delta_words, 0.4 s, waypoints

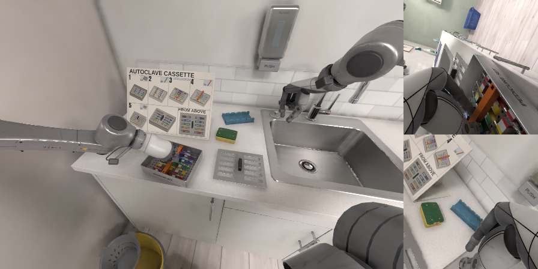R 281 281 419, 0 100 0, -31 0 95, 3, tips 16 37 134, 17 65 135, 7 47 80, -11 44 71. L -113 453 384, 23 85 48, -93 5 36, 2, tips 16 -38 134, 18 -64 135, 7 -49 67, -11 -46 60. Base. Head -18 41. Camera 491, 0 65 76, 100 0 0

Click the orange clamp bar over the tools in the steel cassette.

R right 0 close 1t500501500i500500500m500500500r500500499 L up 3 open 3t500503500i500497500m500500500r500500500 B500500500 E500500
